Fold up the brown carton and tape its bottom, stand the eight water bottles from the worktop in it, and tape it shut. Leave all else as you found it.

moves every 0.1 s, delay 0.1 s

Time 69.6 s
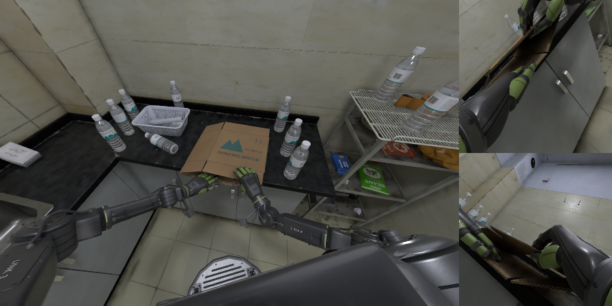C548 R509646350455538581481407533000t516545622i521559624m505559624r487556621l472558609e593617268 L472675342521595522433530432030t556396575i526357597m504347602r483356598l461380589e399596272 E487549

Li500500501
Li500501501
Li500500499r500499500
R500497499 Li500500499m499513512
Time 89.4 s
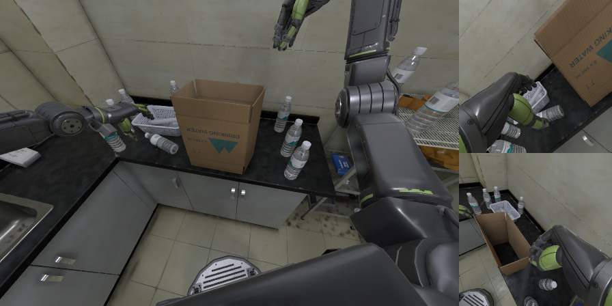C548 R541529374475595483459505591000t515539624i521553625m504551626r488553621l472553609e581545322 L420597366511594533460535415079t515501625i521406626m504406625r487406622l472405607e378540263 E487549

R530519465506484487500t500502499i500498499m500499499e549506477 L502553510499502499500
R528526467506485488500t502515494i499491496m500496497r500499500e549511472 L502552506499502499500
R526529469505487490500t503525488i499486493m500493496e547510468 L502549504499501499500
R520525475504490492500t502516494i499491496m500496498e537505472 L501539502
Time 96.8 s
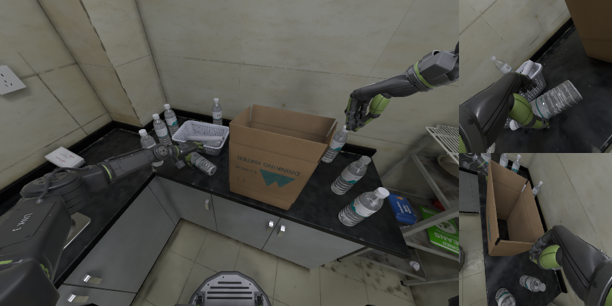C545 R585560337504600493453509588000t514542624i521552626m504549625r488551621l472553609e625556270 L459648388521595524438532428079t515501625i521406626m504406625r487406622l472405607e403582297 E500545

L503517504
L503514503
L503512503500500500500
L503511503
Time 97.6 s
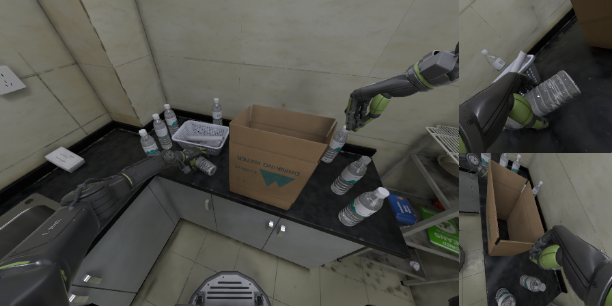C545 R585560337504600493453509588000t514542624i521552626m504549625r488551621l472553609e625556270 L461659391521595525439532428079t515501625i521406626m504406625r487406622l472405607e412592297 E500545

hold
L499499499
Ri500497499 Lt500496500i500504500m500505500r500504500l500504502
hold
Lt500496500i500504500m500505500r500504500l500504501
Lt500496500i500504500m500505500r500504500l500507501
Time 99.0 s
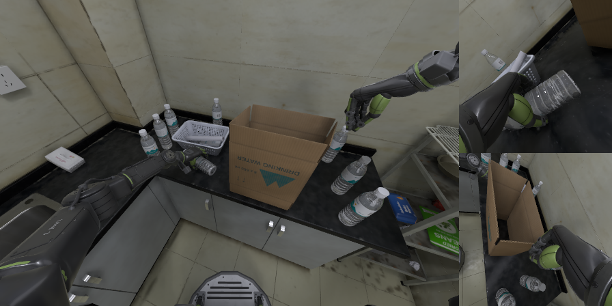C545 R585560337504600493453509588000t514542624i522551626m504549625r488551621l472553609e625556270 L461659391521595525439533428060t515496625i521421626m504422626r487421622l472423609e412592297 E500545

L499499498i500506500l501500500
Rt501503499 Lt500495500i500502500m500501500r500501500l501500500
Lt500485500i500505499m500504499l500501500
Lt501477499i500510498m500506499r500503499
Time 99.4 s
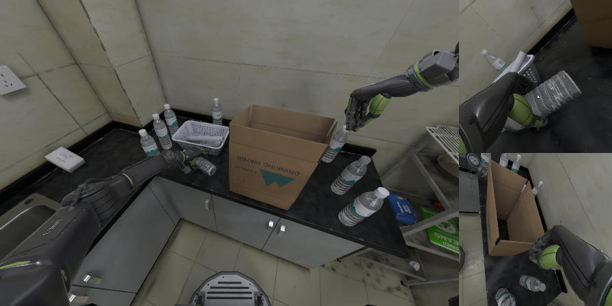C545 R585560337504600493453509588000t515542624i522551626m504549625r488551621l472553609e625556270 L461659391521595525439532428058t515495624i521423626m504421625r487421622l473424609e412592297 E500545

Lt501476498i500512498m500506499r500504499
Lt501476497i500514497m500508498l500502500
Li499515497l500503500
hold
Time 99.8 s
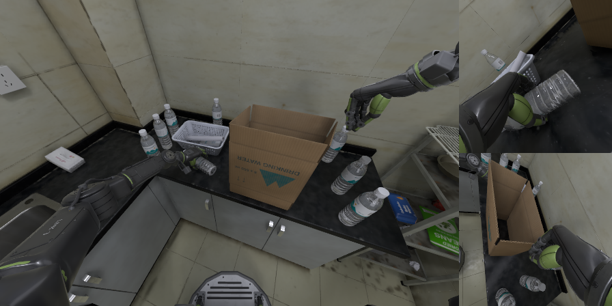C545 R585560337504600493453509588000t515542624i522551626m504549625r488551621l472553609e625556270 L461659391521595525439532428054t516492624i521424625m504423625r487422621l472425609e412592297 E500545

Lm501506499
hold
hold
L499497499
Lt499476498l500503500
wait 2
L498494498
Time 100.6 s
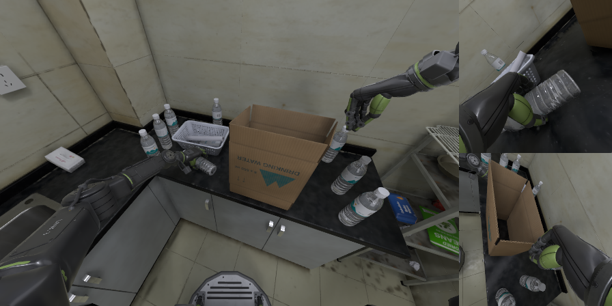C545 R585560337504600493453509588000t515542624i522551626m504549625r488551621l472553609e625556270 L461659391521595525439532428054t516492625i520424625m504424625r487423621l472426609e412592297 E500545

L497490497
L496484496e488486501
L496479494
L494475492t498476497i500513498m500506499l501502500
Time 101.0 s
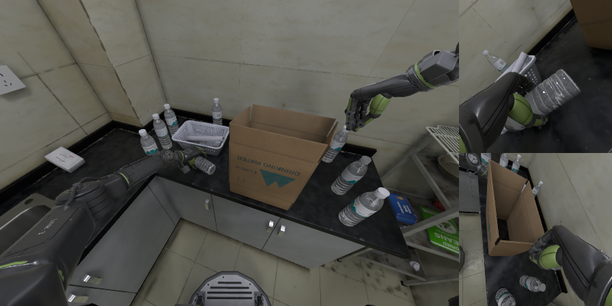C545 R585560336504600493453509588000t515542624i522551626m504549625r488551621l472553609e625556270 L460655390521595525439532428054t516493625i520424625m504424625r487423621l472426609e407586297 E500545

L494476492501500501500
L495480494504500504500
L496485495506500507500
L498489496506500507500
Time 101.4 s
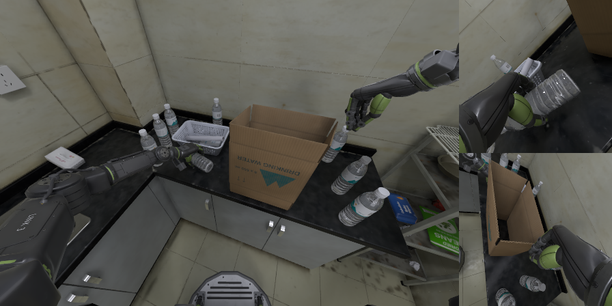C545 R585560336505600493453509588000t515542624i522551626m504549625r488551621l472553609e626556270 L458647388517594529438533429054t516493625i521425625m504424625r487423621l472426609e401576298 E500545

L499492496506501506500
L504494495505502505500
L500494496505501506500
L495491497507500508500
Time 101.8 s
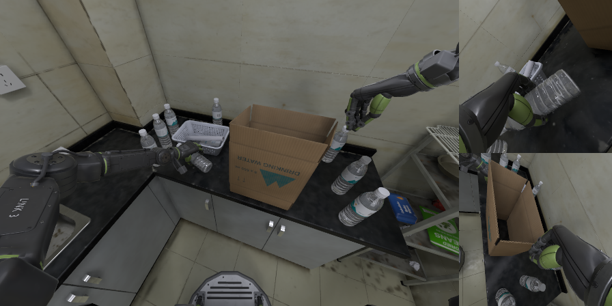C545 R585560337505600493453509588000t515542624i522551626m504549625r488551621l472553609e626556270 L458645386510593536434533433054t516493625i521425626m504424625r487423621l472426609e404561304 E500545

L492489498510500511500
L493490497511501512500e514479508
L494491496511501513500t497475497r501503500e504490502
L495491496511501512500e500496500
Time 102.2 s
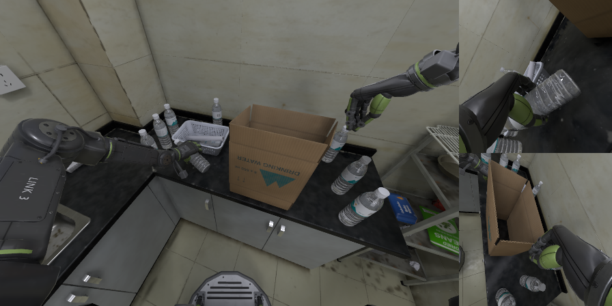C545 R585560336504600493453509588000t515542624i522551626m504549625r488551621l472553609e625556270 L454642386496587549428532438054t516493625i521425626m504424625r487423621l472426609e409550307 E500545

L495491496512501512500e500497500
L495492495511501513500e500499500
R499498499 L496490496511501513500e499501500
L496492496511501512500e499504500
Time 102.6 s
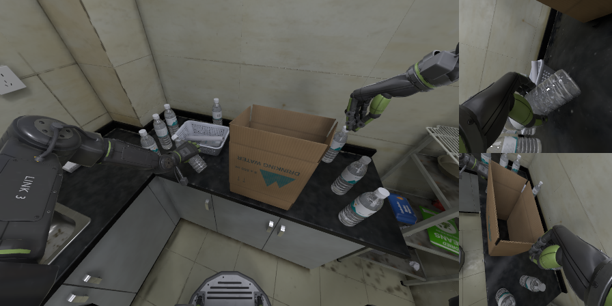C545 R585560336504600493453509588000t515542624i522551626m504549625r488551621l472553609e625556270 L452638386482575563422528444054t516493625i521425626m504424625r488423622l472426609e409549306 E500545

L496491497512501512500e503503502
L495494496511501512500e501506501
L496492497511501512500e497510499
L496493496511501512500e496512499
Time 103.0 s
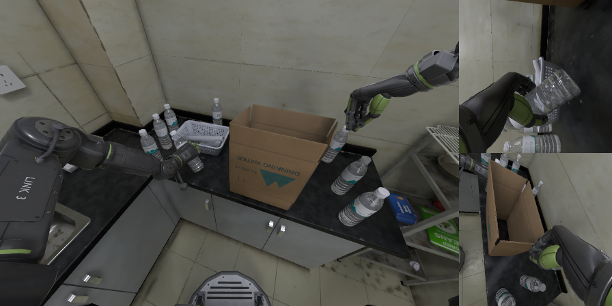C545 R585560337504600493453509588000t515542624i522551626m504549625r488551621l472553609e625556270 L450636385471559575417523450054t516493625i521425626m504424625r488423622l472426609e408551306 E500545

L495494496511501512500e496514498
L495493497511501511500e495513497
L495495497511501511500e496514497
L495497497512501512500e497517497
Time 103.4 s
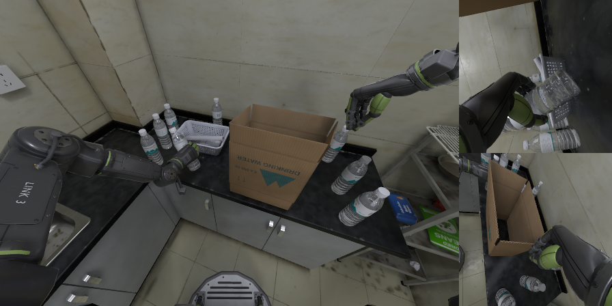C545 R585560337504600493453509588000t515542624i522551626m504549625r488551621l472553609e625556270 L448633385463540584413516454054t516493625i521425626m504424625r488423622l472426609e405557305 E500545

L495499497511501512500e496520496
L495500497511501512500e497520496
L494499497511501512500e498520496
L495501497511501511500e500521496
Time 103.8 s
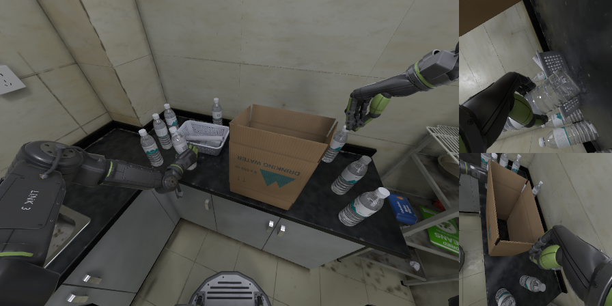C545 R585560337504600493453509588000t515542624i522551626m504549625r488551621l472553609e625556270 L446632384459518589410507457054t516493625i521425626m504424625r488423622l473426609e404565303 E500545

L495503498510501510500e501521496
L497507498507501507500e502521496
L497511498504500504500t496476497r500503500l500502500e502519496
L498510498502500502500e503517497
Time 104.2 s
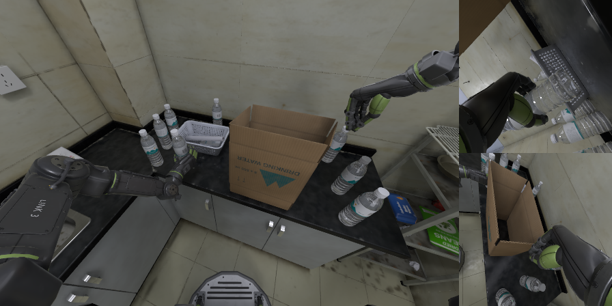C545 R585560337505600493453509588000t515542624i522551626m504549625r488551621l472553609e625556270 L444635384459502591409501459054t516493625i521425626m504424625r488423622l473426609e404574301 E500545

L500507499e503513498
L500503499
hold
hold
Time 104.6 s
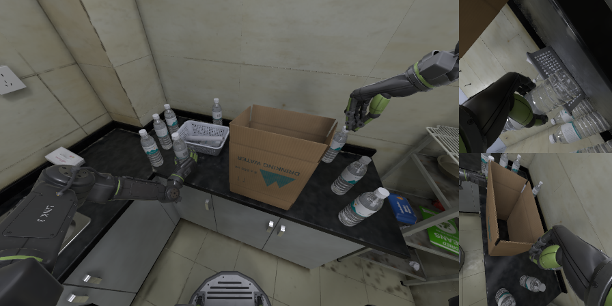C545 R585560337505600493453509588000t515542624i522551626m504549625r488551621l472553609e625556270 L444639384459500591409500459054t516493624i521425626m504424625r488423622l472426609e404577300 E500545

hold
L500499499
L500502499e500506498
L500503499e499509496
L499503499e499508496
